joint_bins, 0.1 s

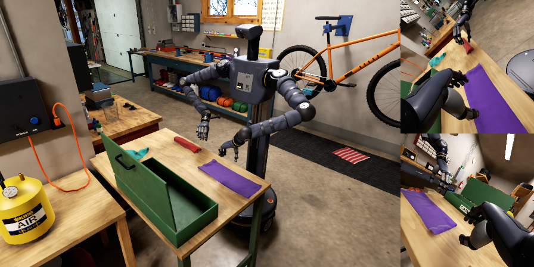R joints 55 56 -122 120 -66 -49 130, 380 -101 128, 41 44 -80, 70 41 59, 35, tips 14 21 124, 21 72 125, 4 72 125, -13 73 122, -27 75 109. L joints 69 56 -96 98 -70 46 116, 456 185 147, 0 -1 -100, 0 100 -1, 72, tips 15 -3 124, 21 -90 125, 4 -90 125, -12 -91 122, -27 -91 109. Torso joints 831. Base. Camera 1371 953 926, -59 -66 -46, -74 68 -2

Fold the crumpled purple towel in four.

129 128 128 129 129 128 128 95 128 128 128 128 128 128 128 128 128 128 128 128 128 128 128 128 128 129 128 128 129 128 193 128 128 128 128 128 128 128 128 128 128 128 128 128 128 128 124 128 128 128
